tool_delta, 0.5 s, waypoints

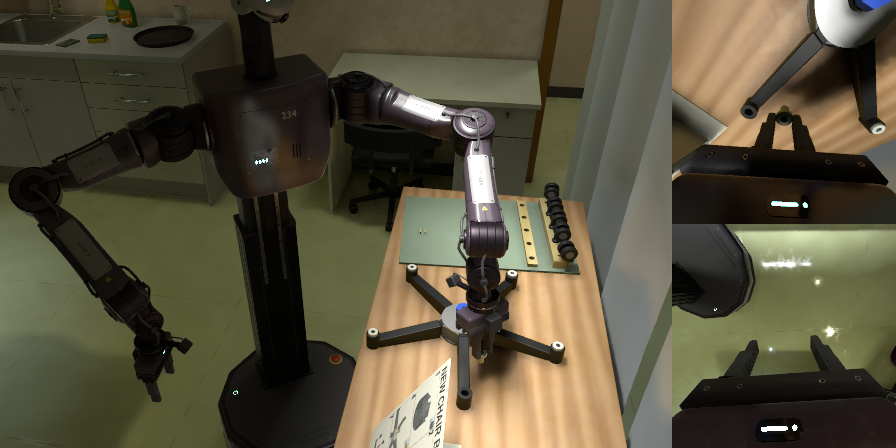R -459 1125 964, 0 100 0, -15 0 -99, 75. L 286 1017 941, 7 99 -12, 86 0 51, 23. Base. Camera 1127, -2 58 82, 100 4 0

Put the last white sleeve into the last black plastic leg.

R500500500500500500500 L459433527502499514477 B500500500
